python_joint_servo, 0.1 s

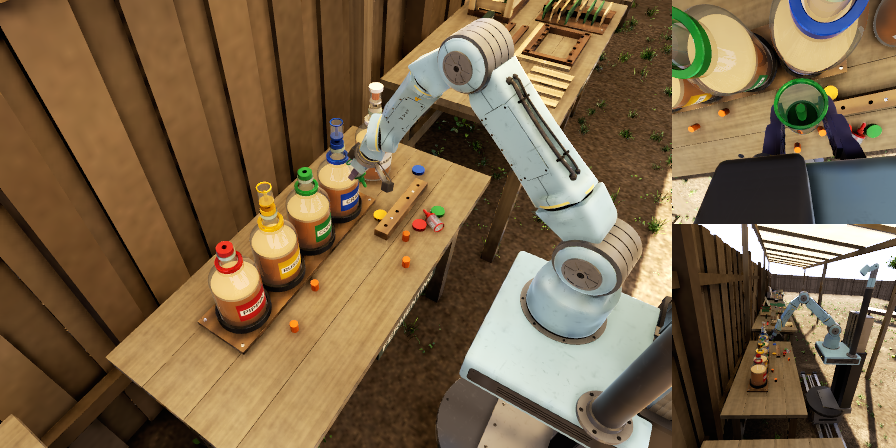R joints 10 44 -3 106 59 8 -70, 639 -111 236, 45 -2 -89, -5 -100 0, 34. Torso joints 592. Base. Camera 146 667 1050, 39 -55 -74, -83 -56 -3
arm.servo_j([0.171, 0.765, -0.059, 1.854, 1.030, 0.144, -1.230])
arm.gripper.move(0.034)
torso.move(0.592)
base.move(0.000, 0.000, 0.000)

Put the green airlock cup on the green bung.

arm.servo_j([0.323, 0.737, 0.183, 1.892, 1.099, -0.042, -1.260])
arm.gripper.move(0.021)
